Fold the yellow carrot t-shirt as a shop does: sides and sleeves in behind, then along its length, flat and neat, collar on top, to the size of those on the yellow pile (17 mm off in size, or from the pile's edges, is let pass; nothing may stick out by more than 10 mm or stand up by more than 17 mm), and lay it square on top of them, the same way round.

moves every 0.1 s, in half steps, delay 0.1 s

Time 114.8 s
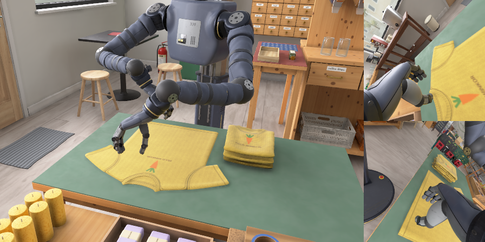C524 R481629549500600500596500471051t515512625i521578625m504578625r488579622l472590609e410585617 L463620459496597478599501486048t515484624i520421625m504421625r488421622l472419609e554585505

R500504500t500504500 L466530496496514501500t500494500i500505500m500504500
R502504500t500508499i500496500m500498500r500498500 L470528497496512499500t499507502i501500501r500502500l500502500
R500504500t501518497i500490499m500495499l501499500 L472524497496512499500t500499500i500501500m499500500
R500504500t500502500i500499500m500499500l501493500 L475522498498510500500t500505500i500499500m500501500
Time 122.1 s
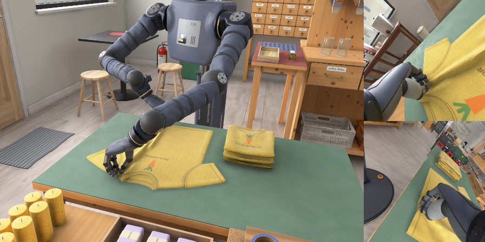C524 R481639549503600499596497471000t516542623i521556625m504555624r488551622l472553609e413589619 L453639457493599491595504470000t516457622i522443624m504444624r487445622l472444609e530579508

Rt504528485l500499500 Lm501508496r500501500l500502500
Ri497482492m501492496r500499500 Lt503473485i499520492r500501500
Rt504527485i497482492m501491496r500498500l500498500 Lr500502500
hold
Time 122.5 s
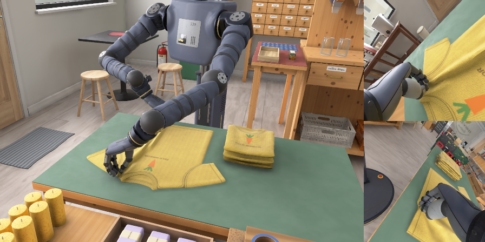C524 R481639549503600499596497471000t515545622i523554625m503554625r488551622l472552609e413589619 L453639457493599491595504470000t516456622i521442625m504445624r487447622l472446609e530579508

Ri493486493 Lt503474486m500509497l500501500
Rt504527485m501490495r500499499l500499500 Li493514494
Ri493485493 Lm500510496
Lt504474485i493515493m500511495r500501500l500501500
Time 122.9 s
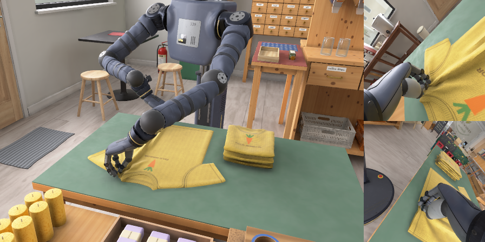C524 R481639549503600499596497471000t515547621i525551625m504554625r487549622l472551609e413589619 L453639457493599491595504470000t516453621i527447624m504444625r487449622l472447609e530579508

Li494516492
Ri495484492 Li495517492r500501500
hold
hold
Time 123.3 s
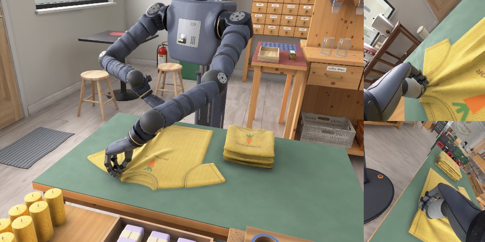C524 R481639549503600499596497471000t515547622i524551625m504554625r487549621l472550609e413589619 L453639457493599491595504470000t511453621i520445625m503443625r487450622l472448609e530579508

Ri496483492
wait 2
R498500500r500499500 L500498500
R496492501 L498492500
R494484501500500498500 L496484501499500502500
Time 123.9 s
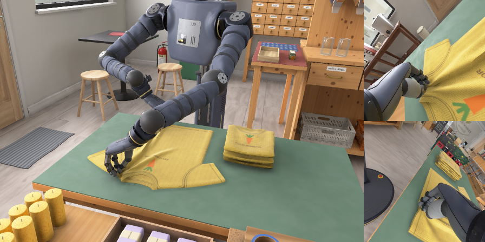C524 R481639549503600499596497471000t515547622i524551625m504554625r487548621l472550609e413589619 L453639457493599491595504470000t512453621i522446625m503443626r487450622l472448609e530579508

R494476501 L492474502497500503500
R495472503500500498500 L493470504496500501500
R493470504 L493468504496500501500
R492474502501500498500 L495474503497500503500
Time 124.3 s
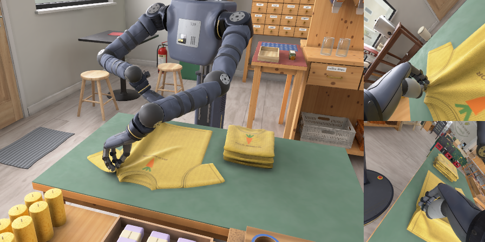C524 R480634549504600498596496471000t515547621i524551625m504554625r487548621l472550609e411588620 L451634458492599489595504470000t512453621i522446625m503443626r487450622l472448609e533580507

R494480501 L496480501497500503500
R499488502 L498488500
hold
hold
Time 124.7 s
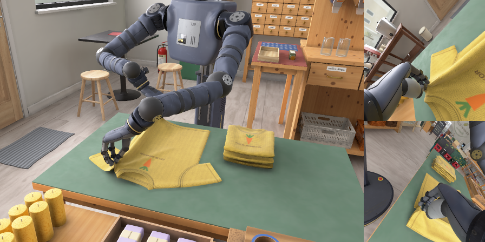C524 R479630550505600499595495471000t515547621i524551625m504554625r487548621l472550609e409586620 L450630458491599487595505470000t512453621i522446625m503443626r487450622l472448609e535580507

hold
R500500500
R498498500 L498498500
R494490501 L494490501
R491480504498500499500 L491480504499500502500
R485472506 L487470505497500503500
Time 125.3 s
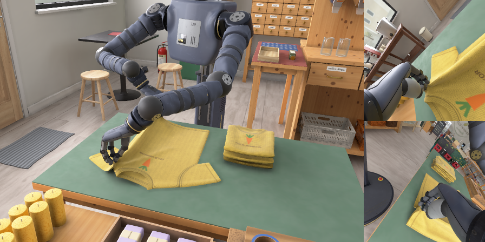C524 R478629550505600499595495471000t515547621i524551625m504554625r487548621l472550609e409586620 L450629458490599487595505470000t512453621i522446625m503443626r487450622l472448609e534580507

R483464506499500496500 L485466506495498503500
R479456507 L480456509495498505500
R476452510499500496500 L476452510497500505500
R474446511 L474446511495500505500
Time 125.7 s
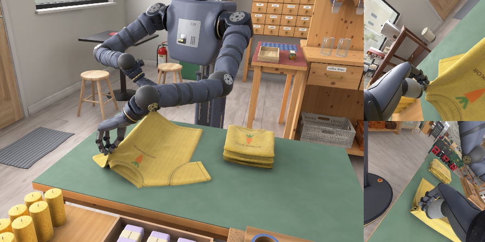C524 R474620551507600497595493471000t515547621i524551625m504554625r487548621l472550609e406582623 L446620459487598483595508471000t512453621i522446625m503443626r487450622l472448609e535580506

R470444510499502496500 L472442513495500505500
R471444509e479470514 L474444511495500505500
R476450510501500496500e480468511 L476450510495500505500
R480456509e486478510 L480458509495500505500
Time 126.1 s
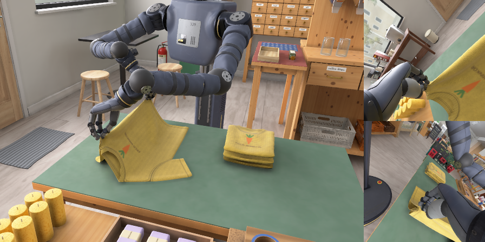C524 R468608553509599496595490470000t515547621i524551625m504554625r487548621l472550609e402577626 L440608462483597480595510470000t512453621i522446625m503443626r487450622l472448609e533577505

R481464507500500498500e492484508 L483462506
R485472506500500498500 L487470505499498502500
R488478503 L491478504499498502500
R496488501 L494488501499500502500
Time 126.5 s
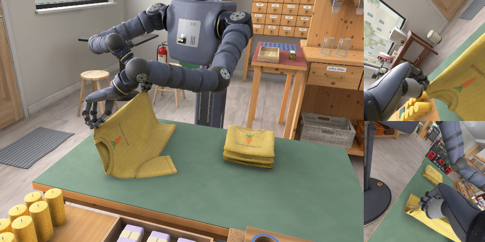C524 R464601555511599496595488470000t515547621i524551625m504554625r487548621l472550609e399573629 L436601463481596478595512471000t512453621i522446625m503443626r487450622l472448609e532575505

R500496500
L500500500
hold
hold
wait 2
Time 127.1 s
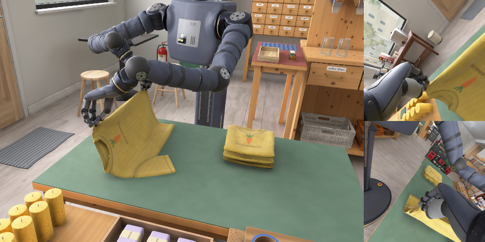C524 R464600555512599496595488470000t515547621i524551625m504554625r487548621l472550609e399572629 L436600463481595477595512471000t512453621i522446625m503443626r487450622l472448609e532574505

hold
R497494503 L498494500
R493488504 L494488501498500500500
R490484502500500498500 L491484504
R491482504 L489482505499500502500
R487476505500500498500 L487476505
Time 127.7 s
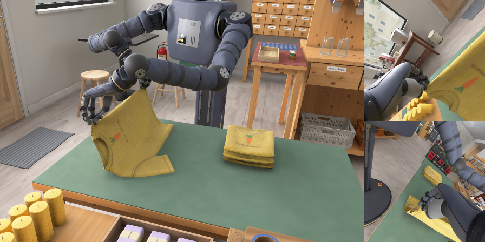C524 R463598555512599496595487471000t515547621i524551625m504554625r487548621l472550609e398571629 L435598464480595477595512471000t512453621i522446625m503443626r487450622l472448609e531573505

R483470506500500498500 L485468506499500504500
R479462507499500496500 L481462507497498505500
R475456508499500496500 L477456508497498505500
R473450509499500496500 L474450511497500505500
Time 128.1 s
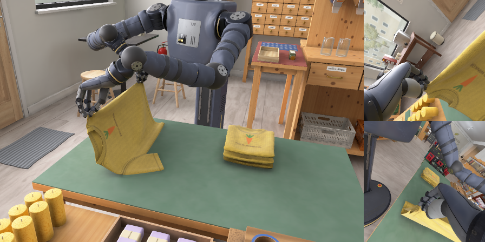C524 R459592557514599496594485471000t515548621i524551625m504554625r487548621l472550609e397569631 L431591465478594476595515471000t512453621i522446625m503443626r487450622l472448609e529571505

R470446510499500496500 L470444512495500505500
R466440511499500496500 L468442512496498507500
R466438513499500494500 L468438510496498507500
R466438513499500494500 L466436513496500507500e477464500
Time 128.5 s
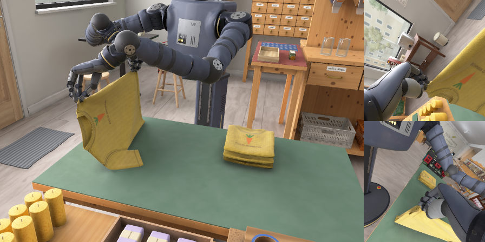C524 R454582558516599495594483471000t515548621i524551625m504554625r487548621l472550609e395564634 L425581467475593473594517471000t512453621i522446625m503443626r487450622l472448609e524566505

R466438511499500496500 L466436513496500507500
R468438510499500496500e491468506 L468440512496498507500
R468442510501500496500 L472442511497498505500
R471448509501500496500 L473446509497500505500
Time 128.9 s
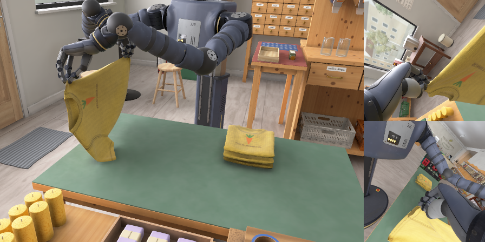C524 R445566561520598493593478471000t515548621i524551625m504554625r487548621l472550609e393558636 L417566469470590470593522471000t512453621i522446625m503443626r487450622l472448609e518558505

R475454508499500496500 L475454508497500505500
R479462507499500496500 L479462507497498505500
R483468506 L483466506497498505500
R487474505500500498500 L487474505
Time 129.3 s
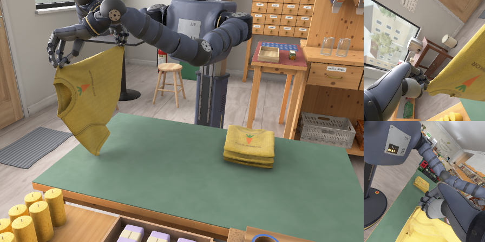C524 R440556563523597493593475471000t515548621i524551625m504554625r487548621l472550609e392554637 L411556471467589468593524471000t512452621i522446625m503443626r487450622l472448609e514552507

R489478505 L489478505499500502500
R490482502 L493482504499500502500
R492486502 L494486501
hold
